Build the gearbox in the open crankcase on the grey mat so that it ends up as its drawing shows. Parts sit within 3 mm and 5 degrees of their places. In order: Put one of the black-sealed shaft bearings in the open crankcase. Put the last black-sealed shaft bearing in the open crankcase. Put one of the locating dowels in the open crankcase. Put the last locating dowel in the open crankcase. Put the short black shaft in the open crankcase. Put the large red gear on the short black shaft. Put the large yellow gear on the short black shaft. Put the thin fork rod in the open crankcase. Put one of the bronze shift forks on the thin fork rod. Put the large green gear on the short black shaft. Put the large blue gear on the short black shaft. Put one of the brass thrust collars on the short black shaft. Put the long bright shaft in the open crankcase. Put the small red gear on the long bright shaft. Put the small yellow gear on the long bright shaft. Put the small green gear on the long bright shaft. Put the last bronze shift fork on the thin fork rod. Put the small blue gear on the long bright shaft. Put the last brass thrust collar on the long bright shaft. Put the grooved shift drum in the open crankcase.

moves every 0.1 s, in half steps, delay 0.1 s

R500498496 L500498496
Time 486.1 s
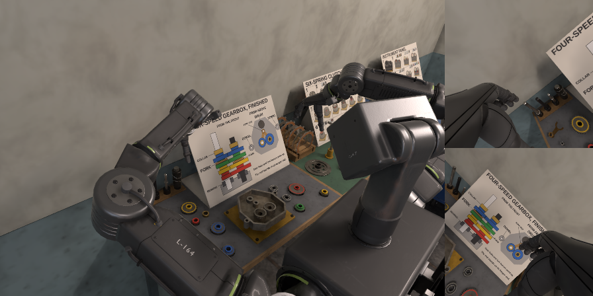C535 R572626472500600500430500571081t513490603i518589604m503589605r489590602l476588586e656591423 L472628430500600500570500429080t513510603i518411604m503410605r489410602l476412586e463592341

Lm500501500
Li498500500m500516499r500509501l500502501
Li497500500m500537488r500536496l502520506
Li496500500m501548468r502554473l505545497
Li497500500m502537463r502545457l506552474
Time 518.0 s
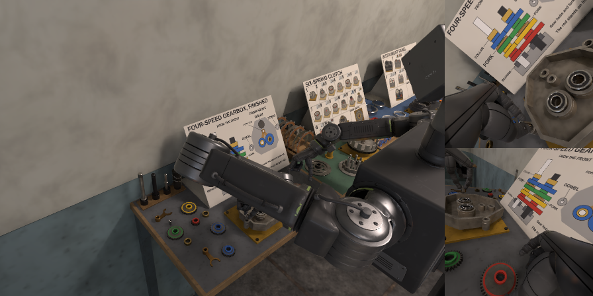C535 R577691482492590458402500517047t513498604i512580605m506537563r492534555l482533550e668625471 L526684426492600495564502423000t513469605i513451606m506463557r492465551l482466546e494596378

L497510494e486508479
L500508498498500502500
L500504500491500511500
L504502500484500521500e535486554
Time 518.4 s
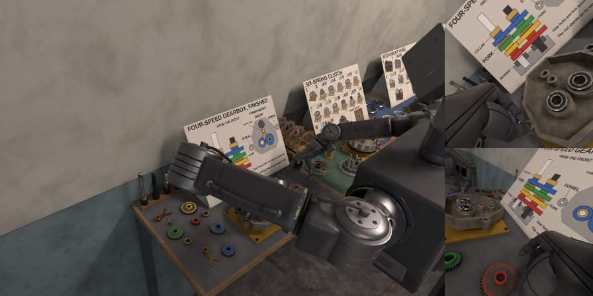C535 R577691482493590458402500517047t513498604i512580605m506537563r492534555l482533550e667625471 L526686425498600500564502423000t513469605i513451606m506463557r492465551l482466546e490597373

L506502501479500526500
L508502503482500524500e550480567
L508504503484500519500e543484554
L504506500491500511500
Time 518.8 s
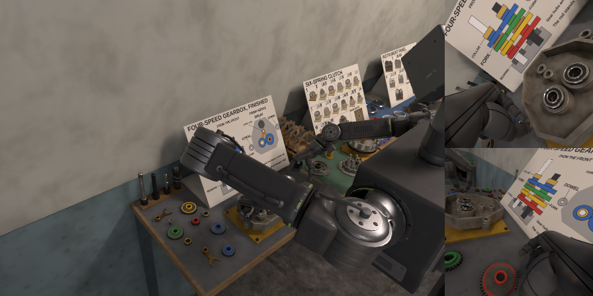C535 R577691482493590458402500517047t513498604i512580605m506537563r492534555l482533550e667625471 L526687426484598489563502423000t513469605i513451606m506463557r492465551l482466546e497595382

L500508498
hold
L500502498
hold
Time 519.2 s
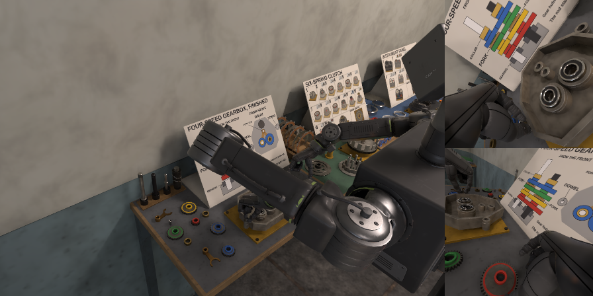C535 R577691482493590458402500517047t513498604i512580605m506537563r492534555l482533550e667625471 L526688426481597486563502423000t513469605i513451606m506463557r492465551l482466546e500594387

hold
Lt500497499i500503499
L500498498t501500500i501500500
Lt500501500i500499500
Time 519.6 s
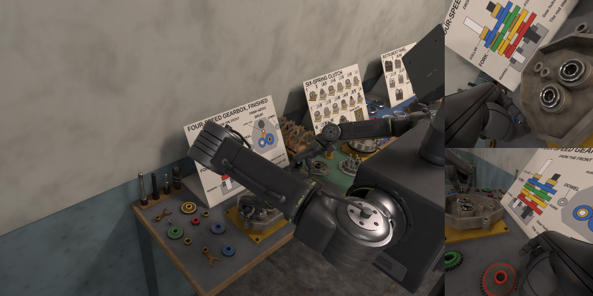C535 R577691482493590458402500517047t513498604i512580605m506537563r492534555l482533550e667625471 L526688426481597486563502423000t513469605i513451606m506463557r492465551l482466546e500594387

L496496496t500502500i500498500
L483490492500494500500t500502500i499498500
L461486486500488500500t500503500i499497500
L428488479500476500500t500507500i499494500m500500502r500500501l500500501e470482459
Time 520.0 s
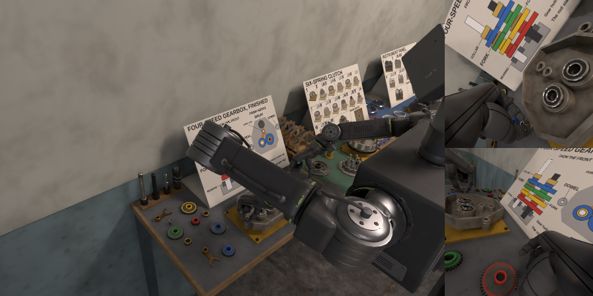C535 R577691482492590458402500517047t513498604i512580605m506537563r492534555l482533550e667625471 L525687426481597486565502424003t513472605i513449606m506463557r492465551l482466546e500594386

L400494475500468500500t500506499i500496500m500501503r500500502l500501502e465486448
L381498483500462500500t500504499e465490446
L374502494498460500500t500501499m500500502r500500502l501501502e470496453
L374504512498460500500m500500502e483504472
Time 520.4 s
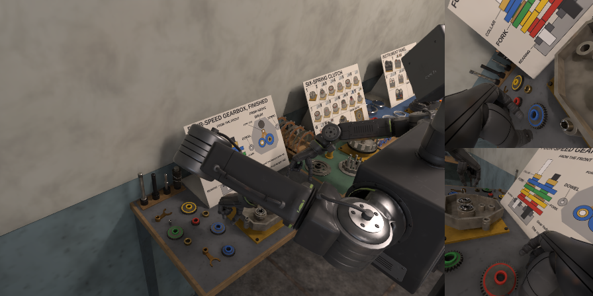C535 R577691482493590458402500517047t513498604i512580605m506537563r492534555l482533550e667625471 L508686422484597482578501437010t513477605i513445606m506464560r492465553l482467548e494591378

L377504527500460500500r500500501l500500501
L378506537500460500500m500500501r500500501l500500501
L380506539500460500500
L382506539500462500500r500501501
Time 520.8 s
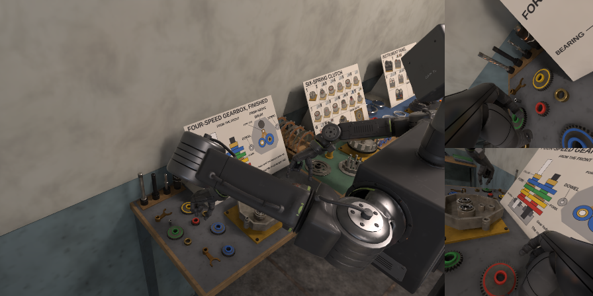C535 R577691482493590458402500518047t513498604i512580605m506537563r492534555l482533550e667625471 L489687426489597478589500455010t513477604i513445606m506464562r492465554l482467549e491593374

L388506536502464502500i500500499e505550514
L409504530502470502500
L432504520502476502500
L461502512
